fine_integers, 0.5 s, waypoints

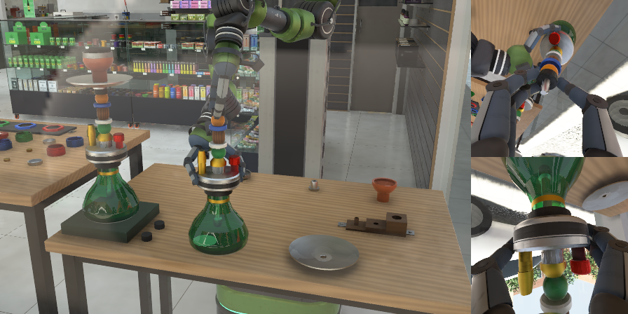R 681 -38 876, 65 45 -62, -58 82 -1, 94, tips 0 -53 145, 12 58 146, -12 57 146. L 684 -34 1041, -7 -21 -98, 93 34 -14, 22, tips 0 18 145, 12 -23 146, -12 -19 147. Base. Camera 1701 316 1277, -91 -27 -31, -29 96 0
68108,-3840,87625,-6848,21501,3241,9392,0,-5343,14501,1152,5785,14642,-1151,5734,14608,68433,-3382,104064,17446,25199,-3311,2186,0,1811,14493,1151,-2317,14625,-1151,-1852,14672,0,0,0

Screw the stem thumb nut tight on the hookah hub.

68151,-3935,87637,-6814,21505,3304,7908,0,-1808,14184,1152,2641,14574,-1152,2773,14481,68551,-3251,104079,23963,19843,-3544,733,0,659,14081,1151,-1538,14434,-1151,-663,14293,-5,0,2
